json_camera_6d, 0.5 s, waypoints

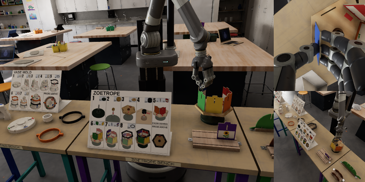R 387 -38 1181, 16 94 31, 64 14 -76, 0, tips 0 -11 176, 30 9 178, 0 10 178, -30 10 178. Base. Camera 673, -7 -91 -40
{"arm": {"position": [0.387, -0.038, 1.181], "rotation": [0.756, -0.317, 0.573, 0.635, 0.144, -0.759], "gripper": 0.000, "thumb": [0.000, -0.011, 0.176], "index": [0.030, 0.009, 0.178], "middle": [0.000, 0.010, 0.178], "ring": [-0.030, 0.010, 0.178]}, "base": [0.000, 0.000, 0.000]}

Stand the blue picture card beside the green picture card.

{"arm": {"position": [0.388, -0.033, 1.184], "rotation": [0.765, -0.313, 0.562, 0.624, 0.149, -0.767], "gripper": 0.000, "thumb": [0.000, 0.002, 0.169], "index": [0.030, 0.000, 0.174], "middle": [0.000, 0.003, 0.175], "ring": [-0.030, 0.001, 0.174]}, "base": [0.000, 0.000, 0.000]}
